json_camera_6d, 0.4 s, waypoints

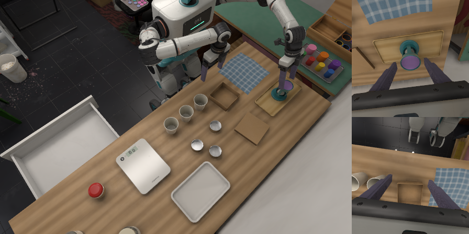R 182 -228 1123, -2 45 89, 75 -59 31, 112. L 563 -180 1116, 22 65 73, 74 -60 31, 84. Base. Camera 1932, 1 -45 -90
{"right": {"position": [0.182, -0.228, 1.123], "rotation": [-0.661, -0.676, 0.326, 0.750, -0.586, 0.306], "gripper": 0.112}, "left": {"position": [0.563, -0.180, 1.116], "rotation": [-0.637, -0.472, 0.609, 0.738, -0.600, 0.308], "gripper": 0.084}, "base": [0.000, 0.000, 0.000]}

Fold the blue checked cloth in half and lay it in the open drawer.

{"right": {"position": [0.248, -0.293, 1.173], "rotation": [-0.679, -0.662, 0.318, 0.734, -0.604, 0.311], "gripper": 0.073}, "left": {"position": [0.514, -0.220, 1.132], "rotation": [-0.677, -0.561, 0.477, 0.728, -0.608, 0.318], "gripper": 0.057}, "base": [0.000, 0.000, 0.000]}
